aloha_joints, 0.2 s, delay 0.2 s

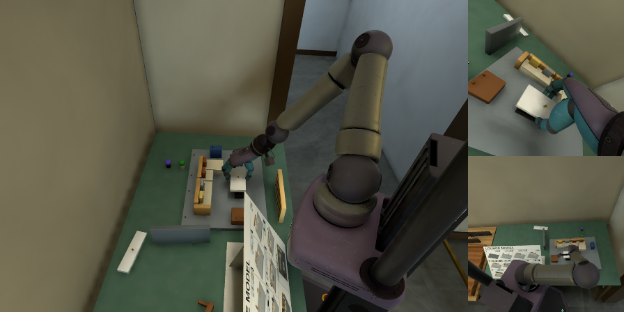R joints 78 58 44 124 -21 -1 -58, 407 -128 90, 1 0 -100, 89 45 1, 50, tips 15 16 124, 23 81 125, 6 81 125, -10 42 56, -22 42 51. Torso joints 795. Base. Camera 112 560 889, 31 -67 -68, -89 -45 4
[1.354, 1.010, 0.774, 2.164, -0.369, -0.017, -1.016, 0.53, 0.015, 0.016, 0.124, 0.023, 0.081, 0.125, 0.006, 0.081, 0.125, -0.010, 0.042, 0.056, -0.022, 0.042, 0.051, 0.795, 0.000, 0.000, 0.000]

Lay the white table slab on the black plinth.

[1.344, 1.061, 0.735, 2.150, -0.394, -0.037, -1.037, 0.37, 0.017, 0.039, 0.119, 0.022, 0.069, 0.124, 0.006, 0.069, 0.122, -0.011, 0.042, 0.057, -0.021, 0.042, 0.051, 0.795, 0.000, 0.000, 0.000]
